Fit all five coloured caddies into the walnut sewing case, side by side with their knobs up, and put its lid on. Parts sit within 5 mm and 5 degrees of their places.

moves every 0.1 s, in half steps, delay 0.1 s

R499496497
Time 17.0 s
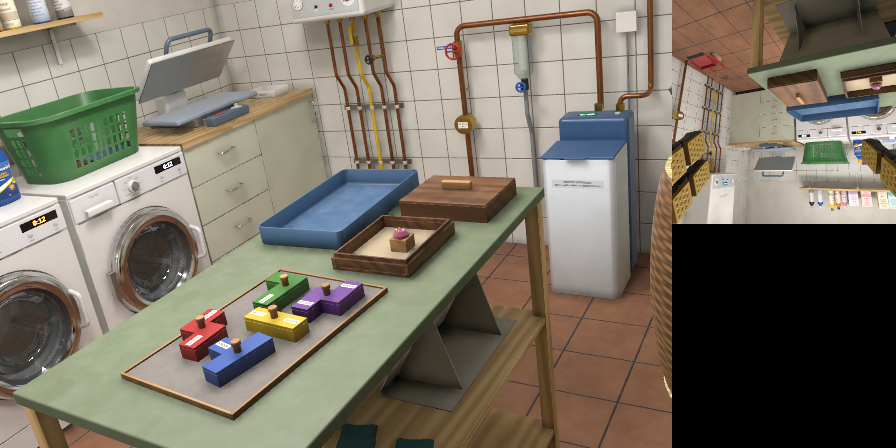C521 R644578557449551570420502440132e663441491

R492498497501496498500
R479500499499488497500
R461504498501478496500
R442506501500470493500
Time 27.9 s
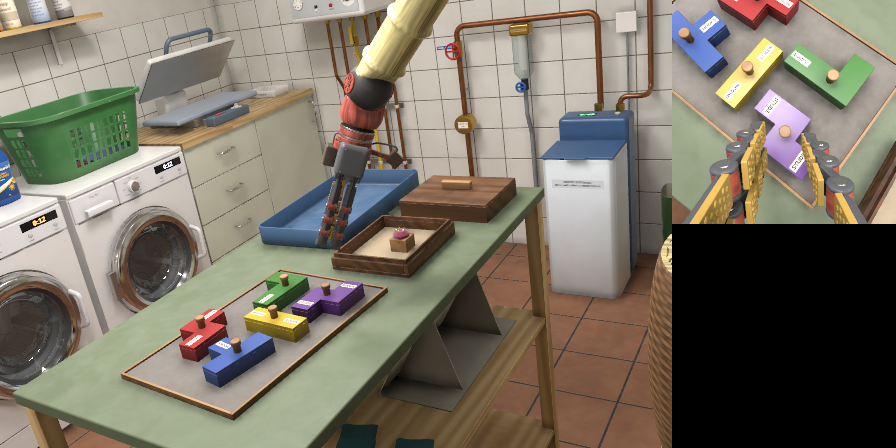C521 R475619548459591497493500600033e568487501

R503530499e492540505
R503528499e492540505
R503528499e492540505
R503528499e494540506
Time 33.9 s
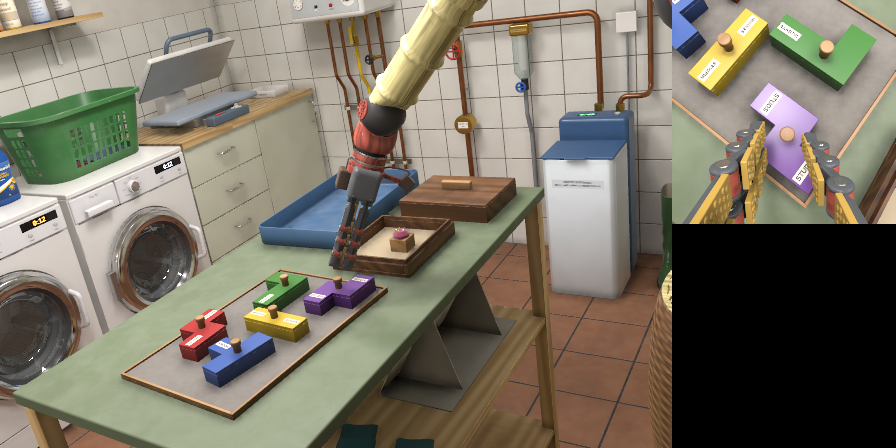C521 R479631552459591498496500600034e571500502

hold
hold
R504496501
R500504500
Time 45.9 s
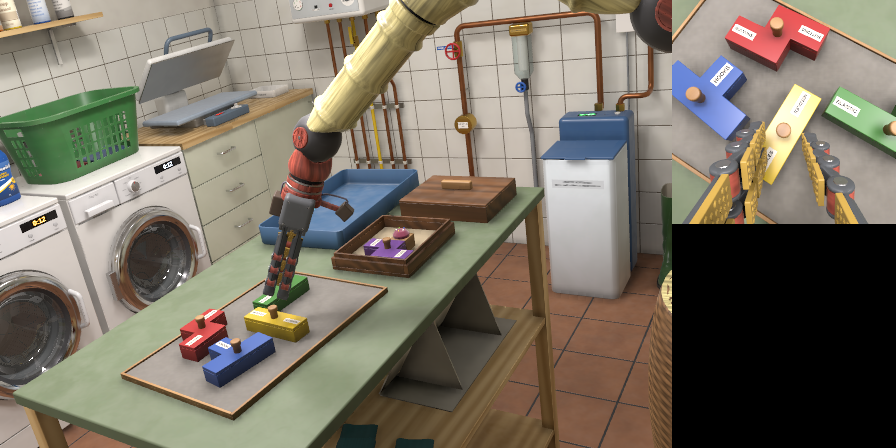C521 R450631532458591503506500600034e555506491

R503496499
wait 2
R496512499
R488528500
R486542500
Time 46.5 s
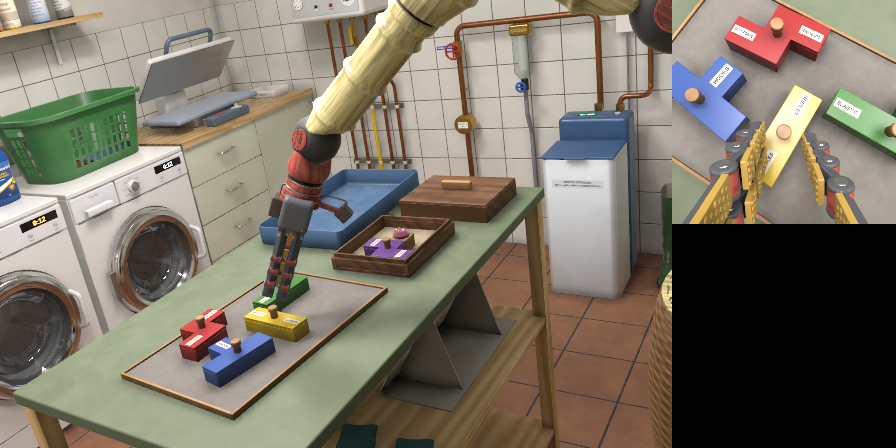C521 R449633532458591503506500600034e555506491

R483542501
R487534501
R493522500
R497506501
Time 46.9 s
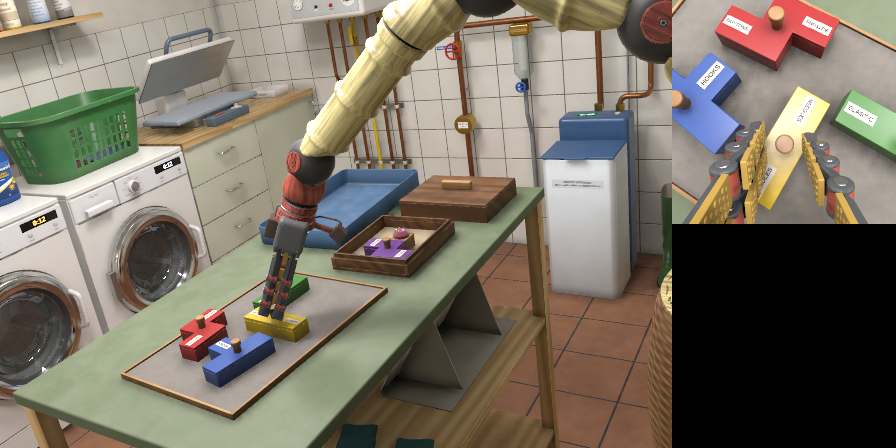C521 R445641532459591503506500600034e550513493

R503500499
hold
R503498499500500500466
hold
hold
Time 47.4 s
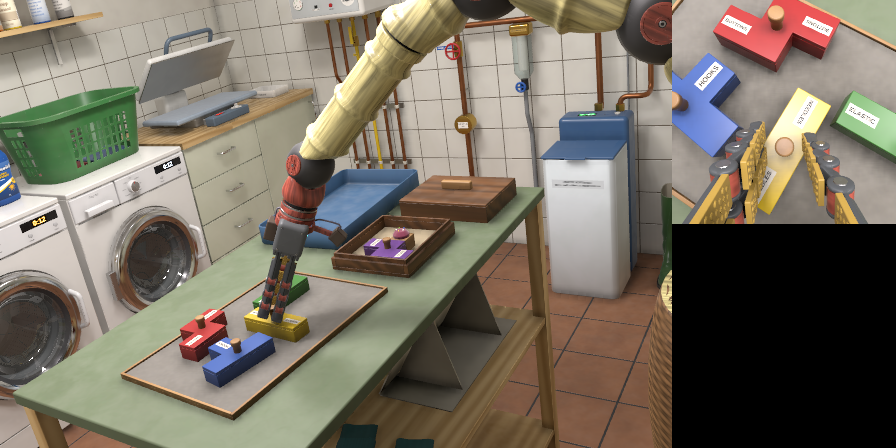C521 R445642532459591503506500600034e549514493

hold
hold
hold
hold
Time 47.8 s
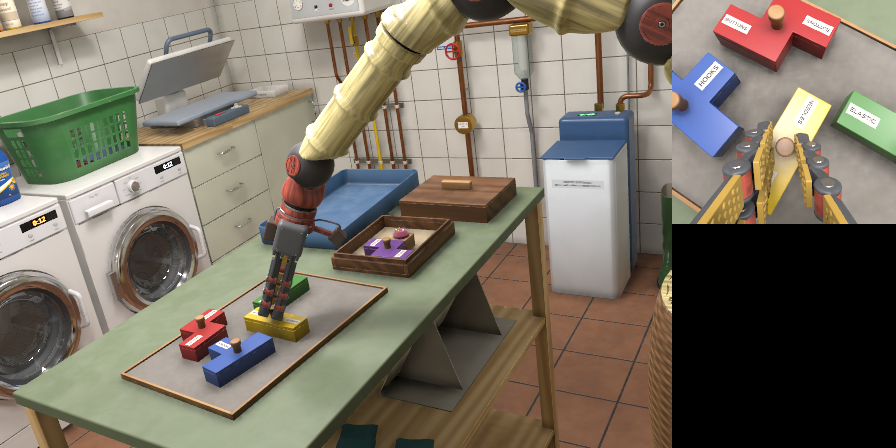C521 R445642532459591503506500600017e549514493

hold
hold
hold
R503476499
R504452501
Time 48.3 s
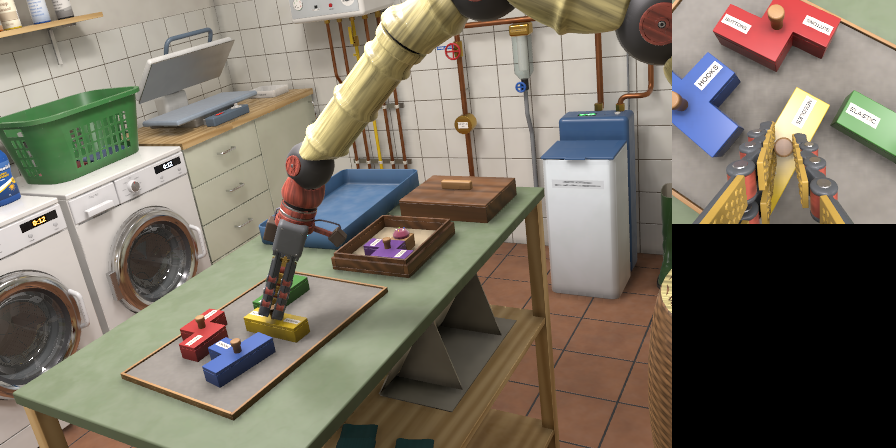C521 R445642532459591503506500600015e549514493

R508418505
R520406513
R537410531500504500500
R553434544498508499500
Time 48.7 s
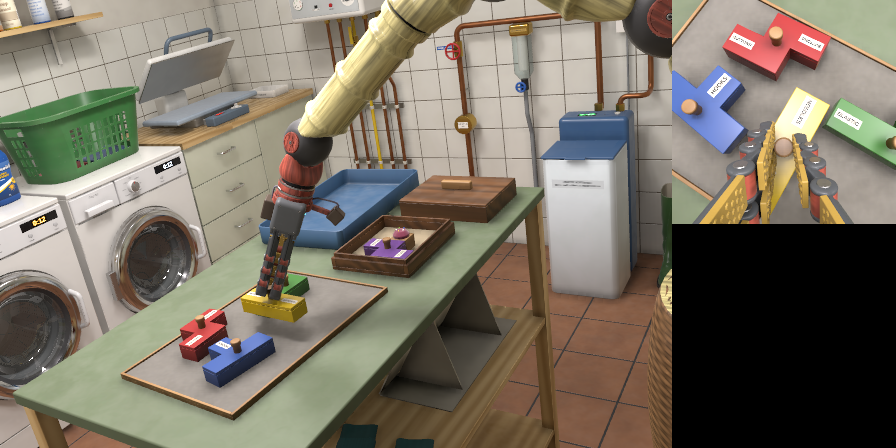C521 R446630533458591503506500600015e554507492

R551460546498520499500
R543478537500532500500
R540486533500540500500
R544490536500540500500
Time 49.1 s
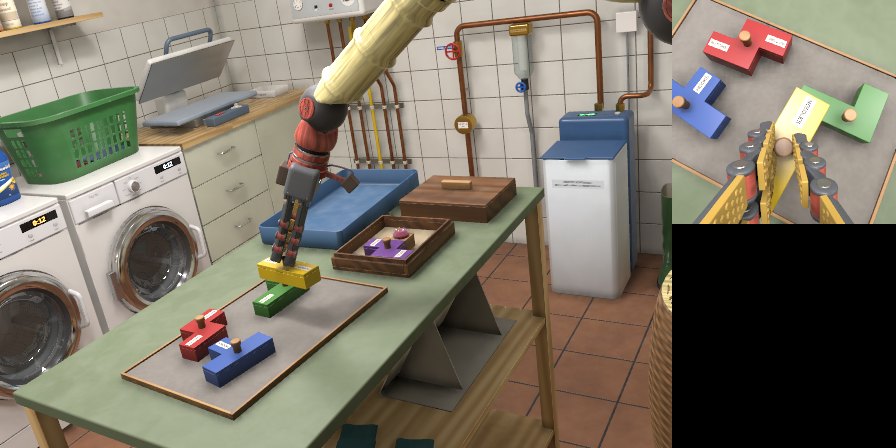C521 R455621542459591507519500598015e561500492

R550488544500540500500
R558494550501540498500
R562494555501540498500
R568496556500540500500
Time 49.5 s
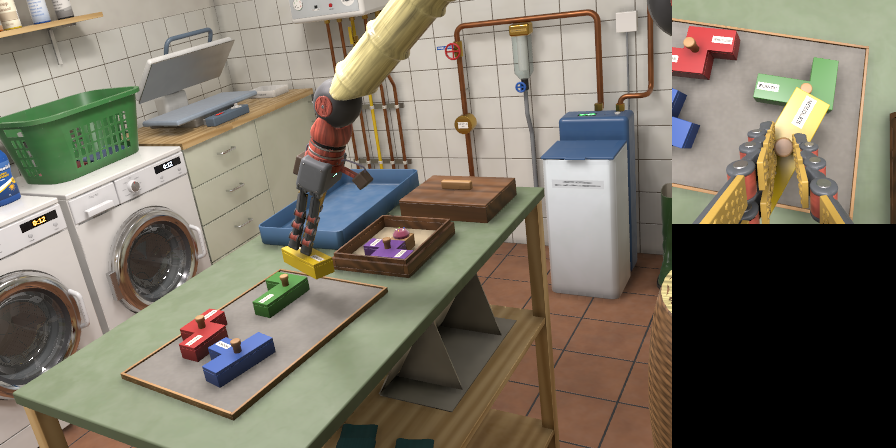C521 R464620550463591518545500589015e566496492

R569496559500540500500
R569496559501540498500
R569496559501540498500
R567496558501540498500
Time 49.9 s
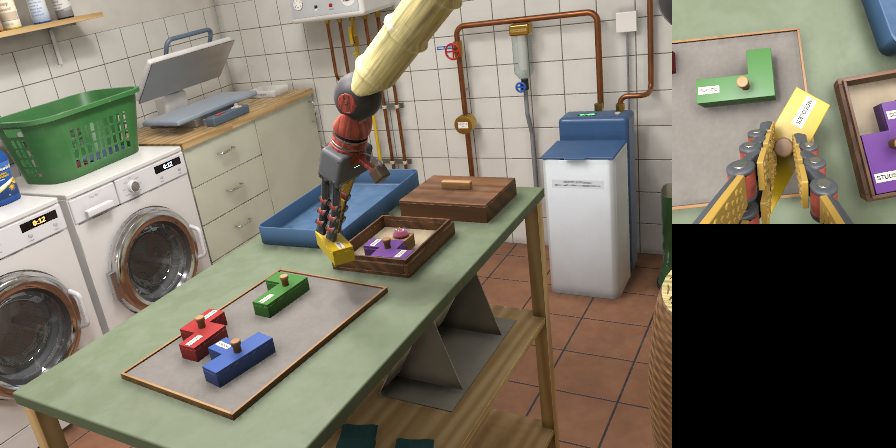C521 R478619561469591528567500574015e570494494

R569496559500540500500
R570496558500540500500
R570498558501540498500
R567496555501540498500
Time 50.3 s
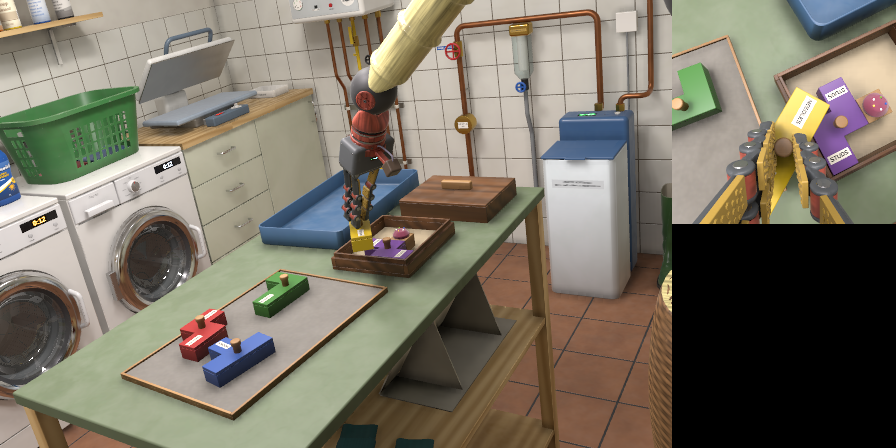C521 R491620573478591535585500553015e574494496

R560496551501540498500
R553498544502540501500
R545500537501540498500
R540502531501540498500
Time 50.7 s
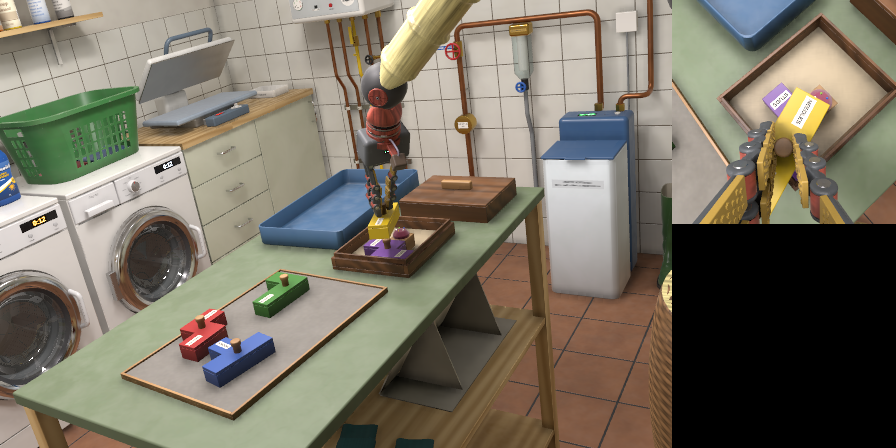C521 R502620583489591540596500527015e576495500

R534500529500536500500
R538506530500530500500
R548514541502518501500
R554526545
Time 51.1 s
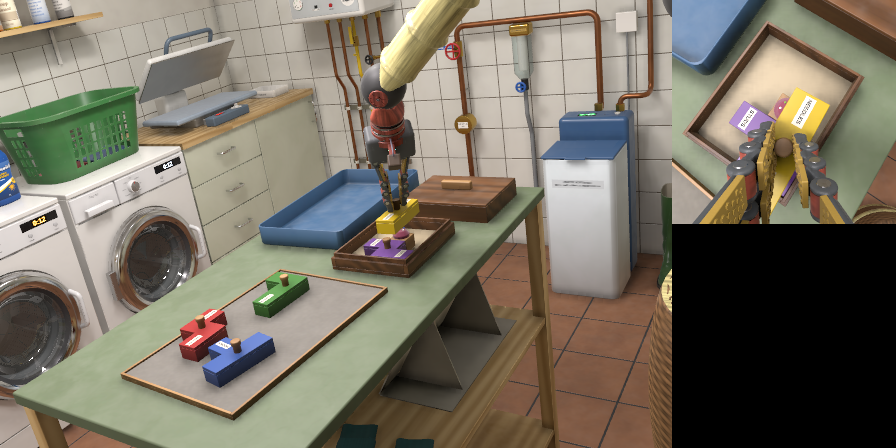C521 R509621590499591541600499503015e575497503

R544534536500502500500
R526532519
R509522504
hold
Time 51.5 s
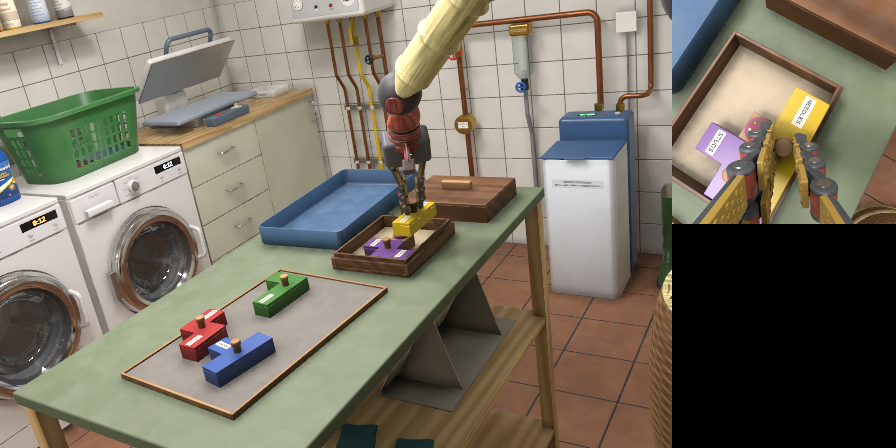C521 R518628597501591541600499499015e576500508

hold
hold
hold
R502512501
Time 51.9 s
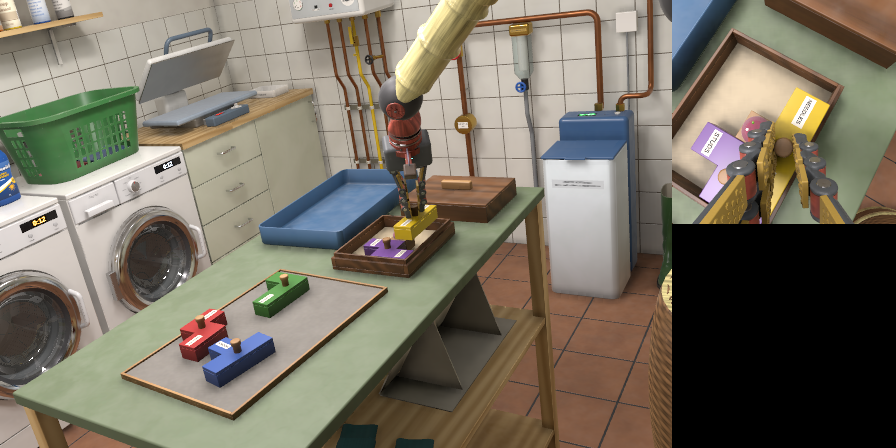C521 R518629596501591541600499499015e576501508

R501524503
R502528501
R502520501
R504514498
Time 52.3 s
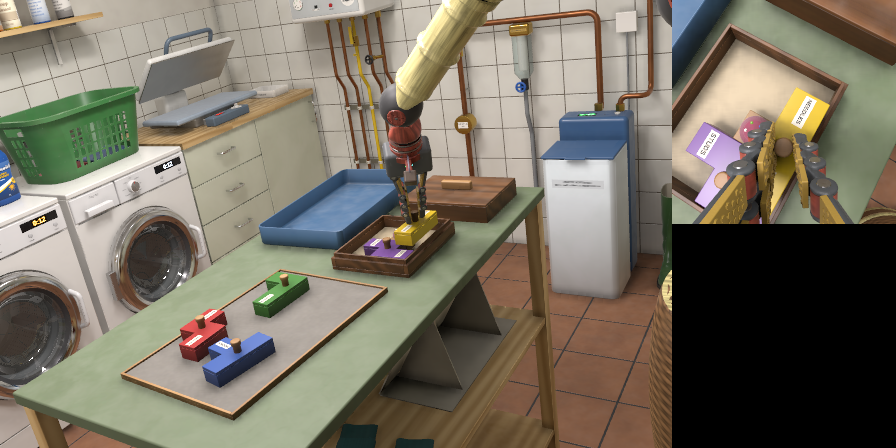C521 R517633597501591541600499499015e575503509

R504512498
hold
R503502499
hold
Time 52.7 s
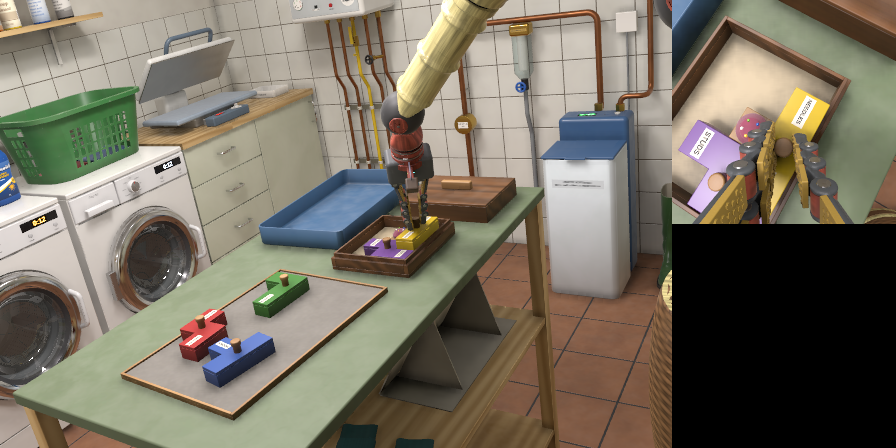C521 R518636597501591541600499499015e574505510

hold
hold
R501512498
R501526496
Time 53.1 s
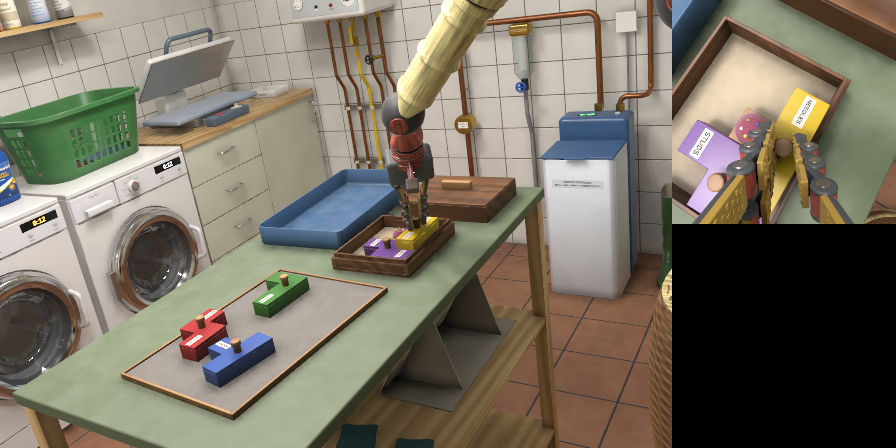C521 R518636597501591541600499499015e574505510

R501532496
R502522497502500501511
R504510498
R504502498
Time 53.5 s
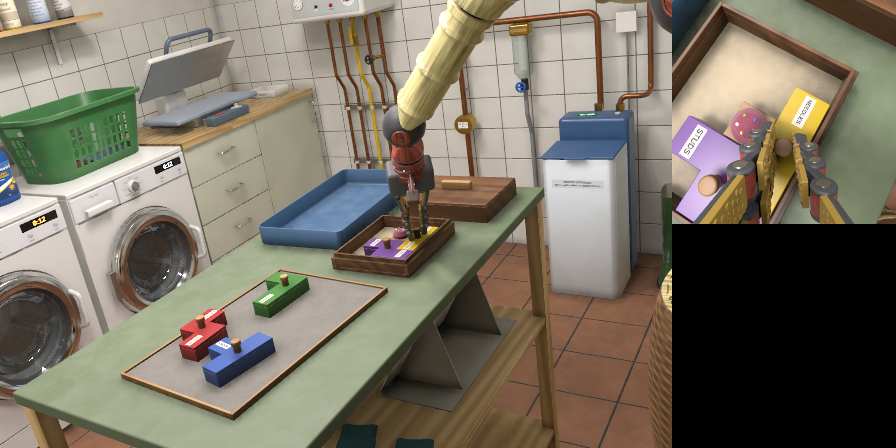C521 R517642596501591542600499499015e572508511

hold
hold
hold
hold
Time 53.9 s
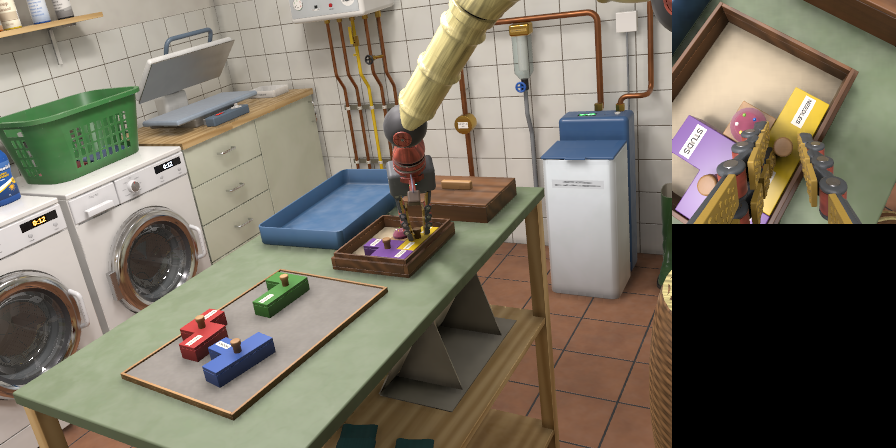C521 R518642596501591542600500499026e572508511

hold
R502480489
R501460477
R490434457
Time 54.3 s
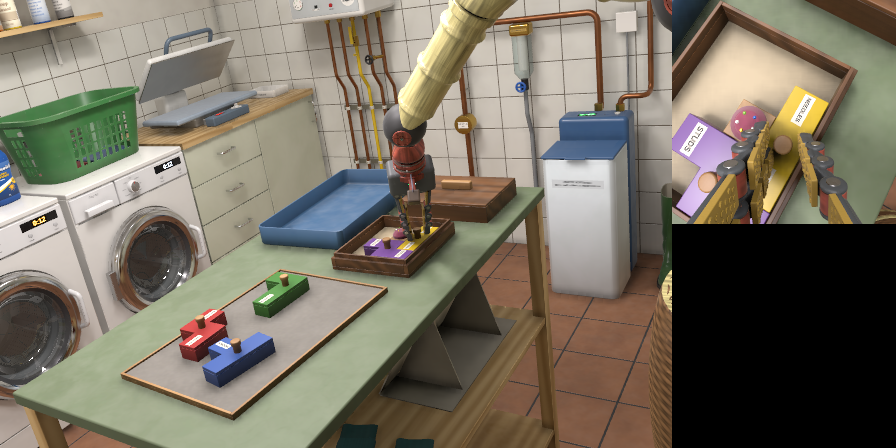C521 R517640595501591541600500499026e573507511

R477424437500500500507
R453434422
R437454414
R426476409498498499500
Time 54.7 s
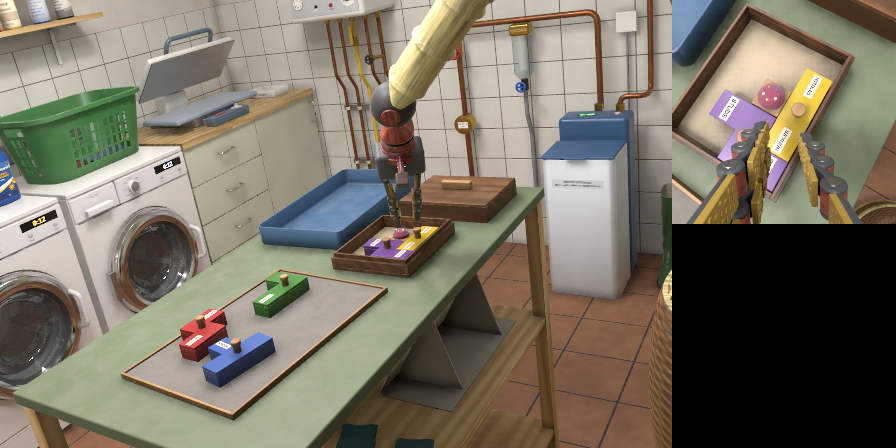C521 R511627583500591542600500499027e574499501

R420484410
R419492409500496500500
R419494411
R419496411499496502500
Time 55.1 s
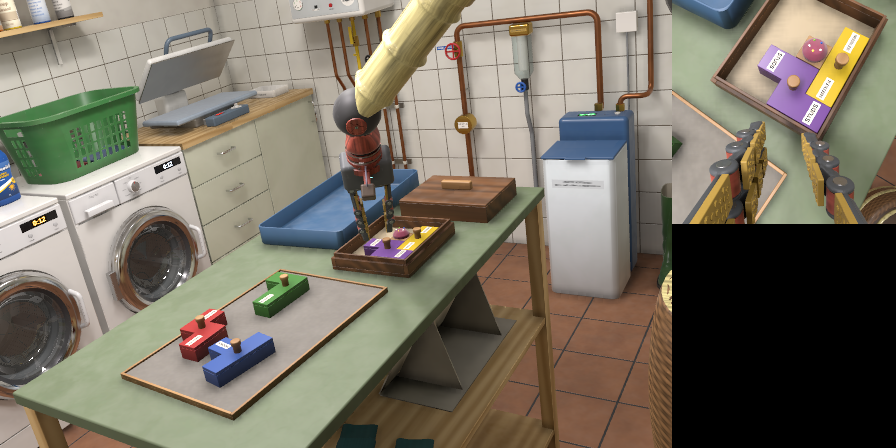C521 R495625565500591542600499501034e568498492

R421496413
R419498411
R421498413499498502500
R419496411499496502500
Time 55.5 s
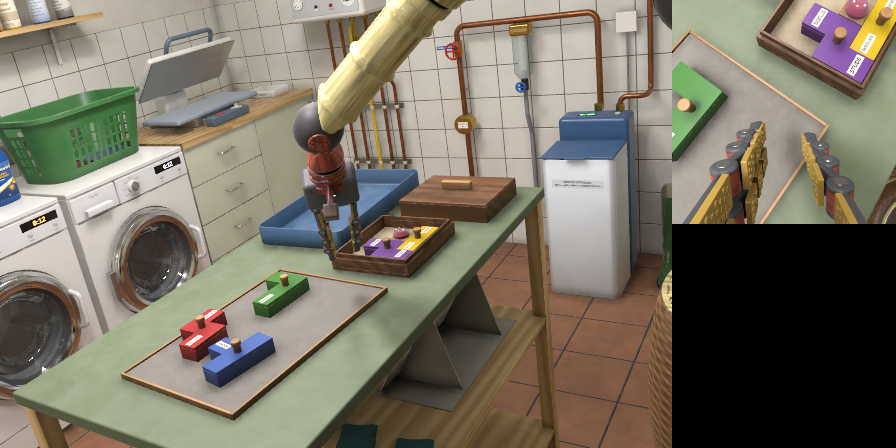C521 R478625547500591542600499502034e560501485

R421496413
R421496413500496500500
R420496414
R418496413499496502500
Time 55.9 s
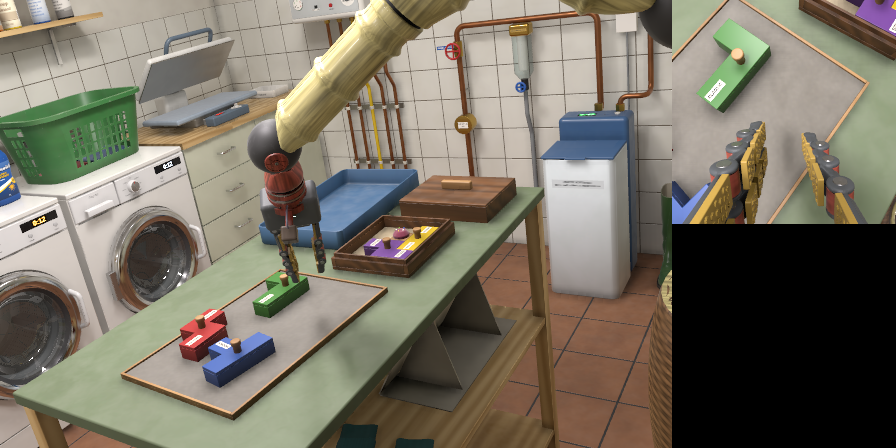C521 R462625530499590543600499505034e551506477

R421498413
R421498413501496503500
R420500414501496503500
R421508420
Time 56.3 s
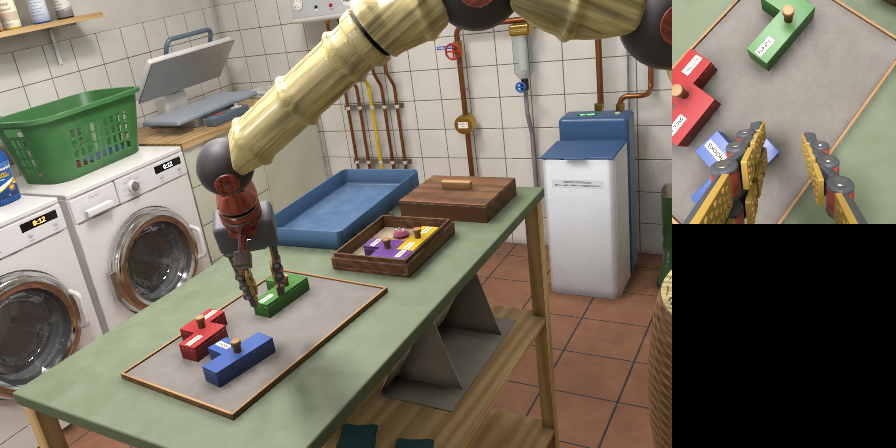C521 R445625512498590543600500507034e542514469

R426516430
R446524455
R468526479
R491516496
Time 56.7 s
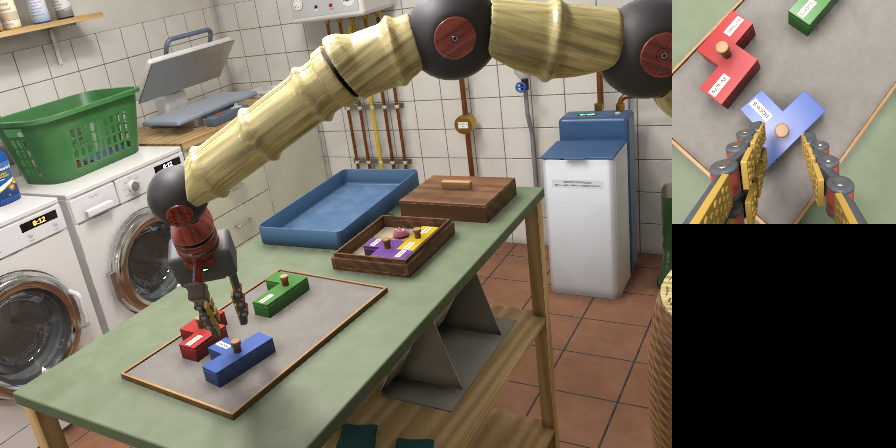C521 R431630500498590543600499507034e532526463

hold
R504494501
hold
R504498501500498500500
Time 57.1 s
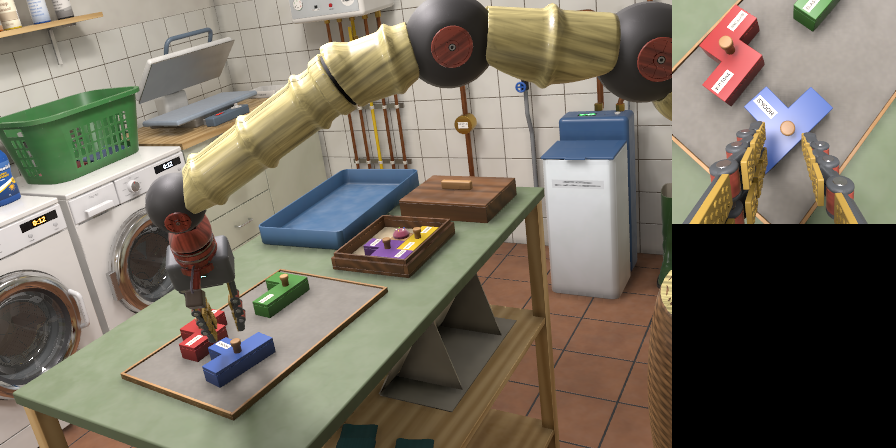C521 R430631500497590543600500508034e531528462

hold
hold
R505512508
R506530516
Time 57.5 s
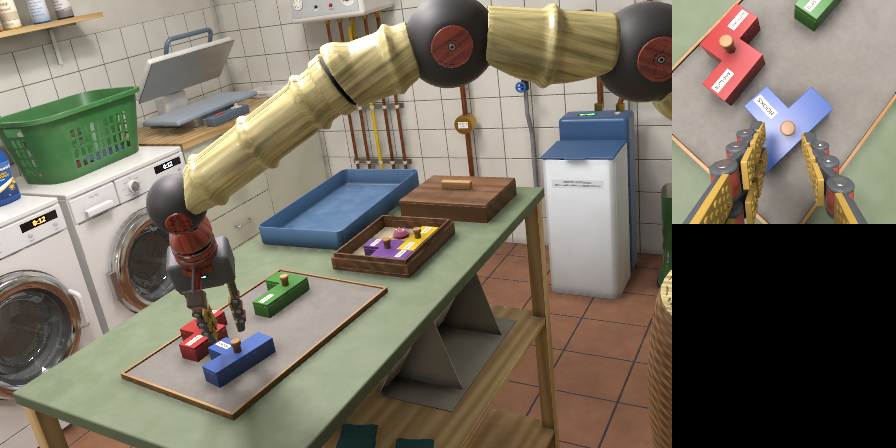C521 R430631500496590543600500508034e531528462

R507544522
R505542522
R505532518
R503522514
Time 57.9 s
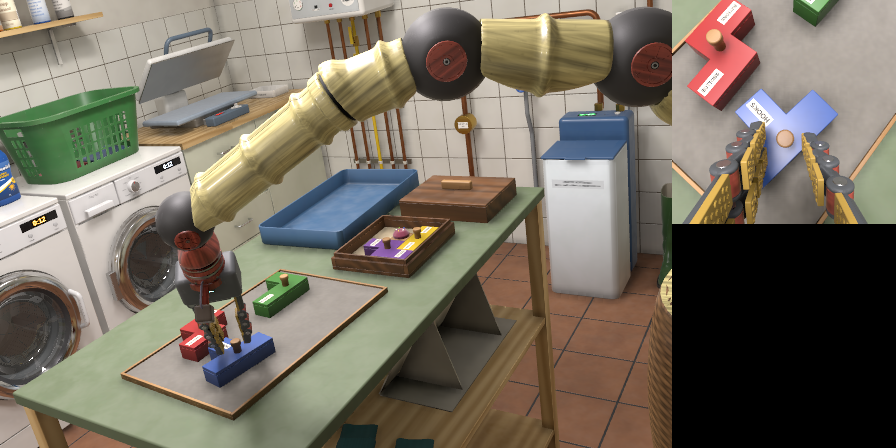C521 R430640504497591542600500508034e529532464

R503506507
R503500502
hold
R504498501500500500466
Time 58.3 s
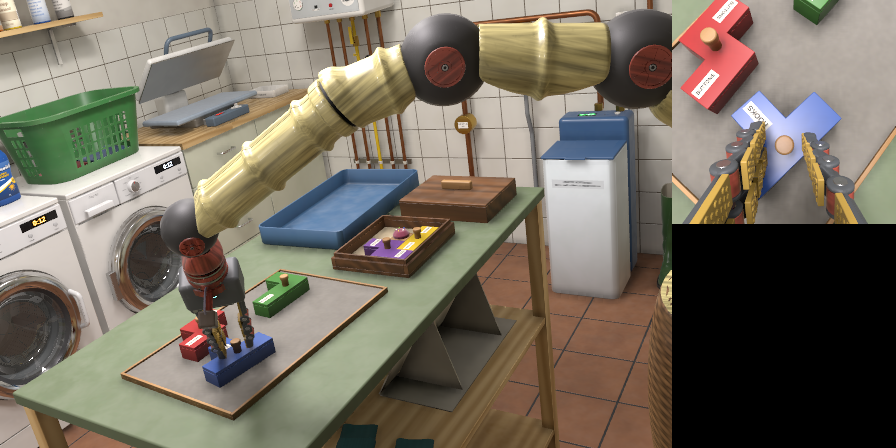C521 R430642505496590542600500508034e529534465

hold
hold
hold
R504498501
hold
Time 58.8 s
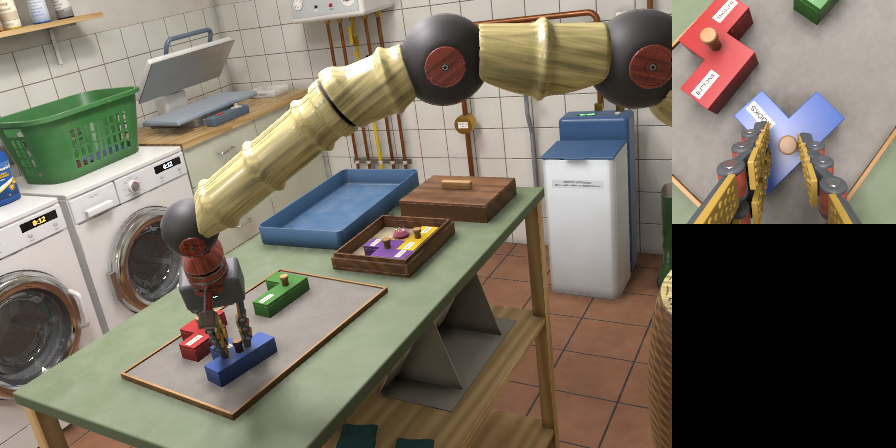C521 R430642505496591542600500508023e529534465

hold
hold
hold
hold
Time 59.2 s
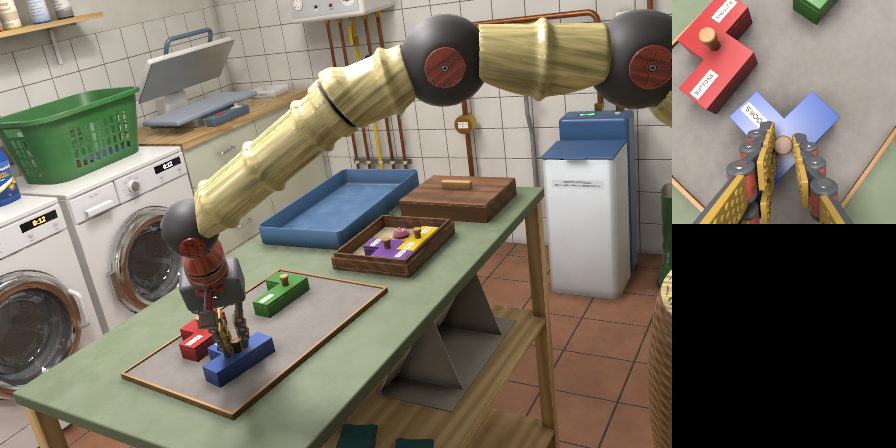C521 R431643505496591542600500508015e529534465

R503476499
R504452501
R507418507
R518402516
R534408539
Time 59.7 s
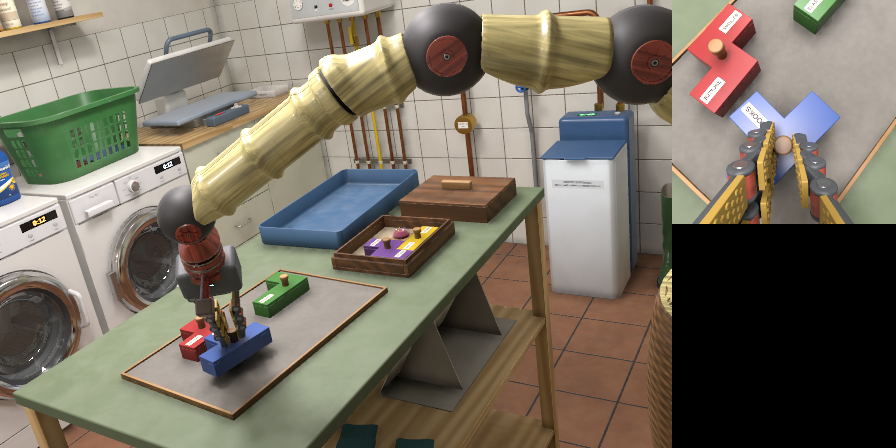C521 R431635506496590543600500509015e531529465

R550428559500498500500
R552458563501484498500
R543474552501470498500
R542488549501462498500
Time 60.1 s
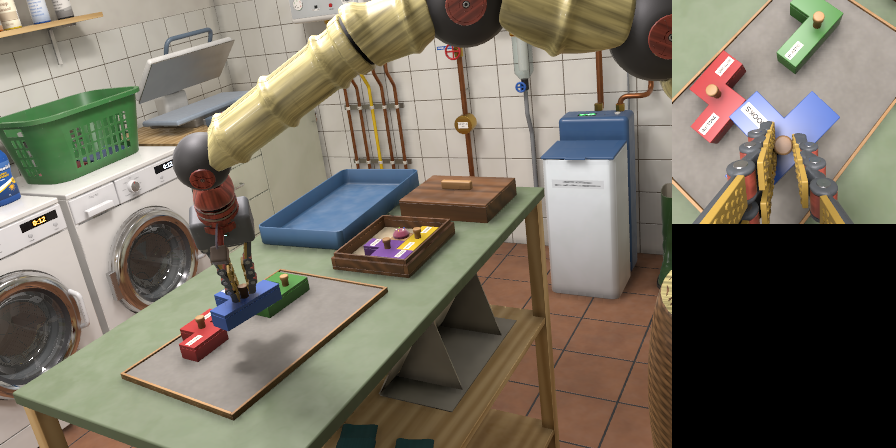C521 R438621515494590542599501513015e539516470

R547488557500460500500
R560492573500460500500
R569492585500460500500
R574496591500460500500
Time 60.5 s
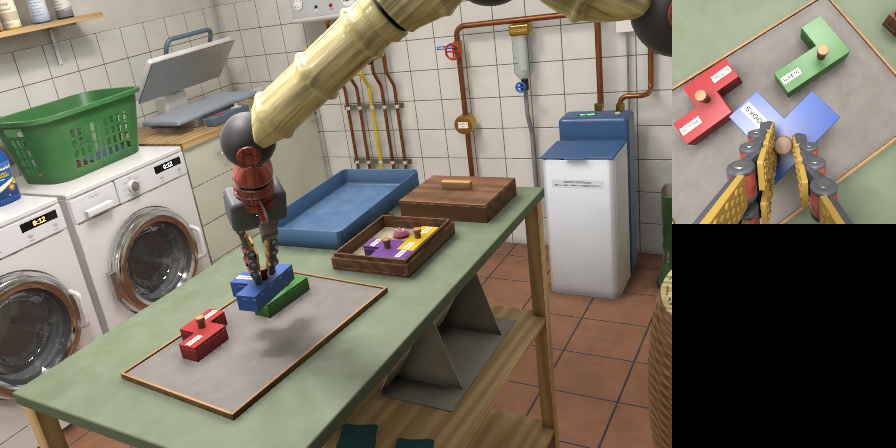C521 R447619527483590539592500539015e550506475

R574494591500462500500
R572496590500462500500
R572496590501462498500
R574496591501462498500
